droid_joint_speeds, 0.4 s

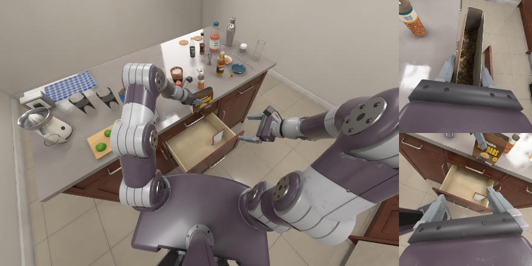R joints 26 -3 18 133 68 53 22, 361 -151 1151, 38 64 -67, 92 -29 25, 94. L joints 4 38 19 88 86 37 52, 602 94 1046, 48 -57 -67, -76 -64 0, 47. Torso joints 786. Camera 10 8 1647, 51 7 -86, 13 -99 0

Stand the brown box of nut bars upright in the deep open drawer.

[0.00, 0.00, 0.00, 0.00, 0.00, 0.00, 0.00, 0.00, -0.15, 0.20, 0.23, 0.04, 0.46, 0.08, -0.75, 0.62, 0.001]
